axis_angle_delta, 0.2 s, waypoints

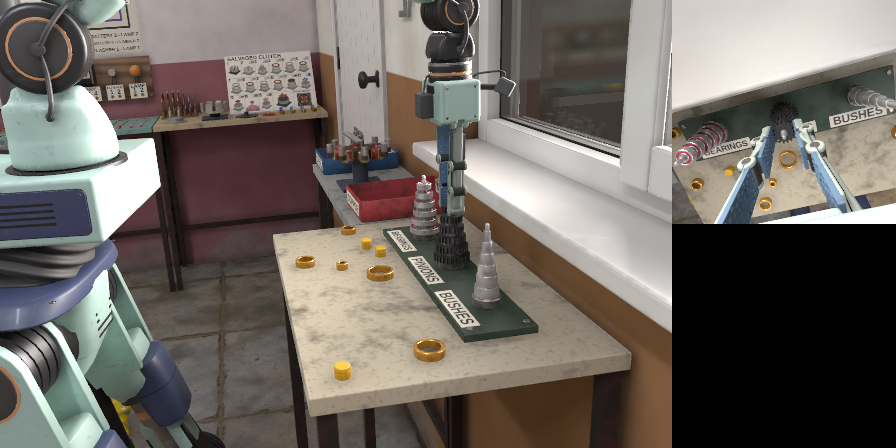R 556 144 929, 0 0 -100, 16 -99 0, 29. Base. Camera 386 -831 1206, -1 95 -30, 100 -1 -6

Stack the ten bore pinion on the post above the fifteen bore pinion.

position: 0.0 0.0 0.0; rotation: -0.36 0.93 0.11 0.1; gripper: 4.1
base: 0.0 0.0 0.0
